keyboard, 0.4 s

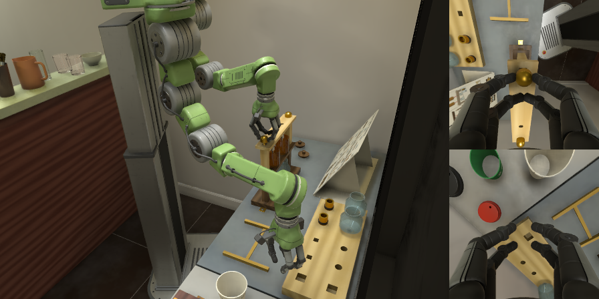R 121 747 633, 0 100 0, -44 0 90, 24, tips 19 -20 146, 18 20 147, -18 20 146, -18 -20 147. L 117 591 1087, 1 100 10, -88 -4 47, 23, tips 19 19 147, 18 -20 146, -18 -6 142, -18 6 142. Base. Camera 878, -3 51 86, 100 6 0

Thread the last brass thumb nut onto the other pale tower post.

L> f7 l1 x15
